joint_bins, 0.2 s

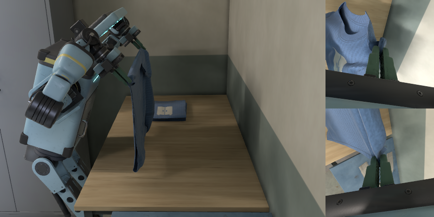R joints 145 81 -67 135 101 -102 -34, 341 -349 473, 66 0 -75, 75 -2 66, 4. L joints 148 63 -70 137 102 -102 -15, 347 250 481, 67 -2 -74, 74 -1 67, 5. Torso joints 457. Base. Camera 529 -1630 831, -4 94 -34, 100 3 -3

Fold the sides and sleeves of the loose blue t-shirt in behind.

120 130 123 130 123 134 127 0 123 129 120 130 123 133 127 0 128 128 128 128
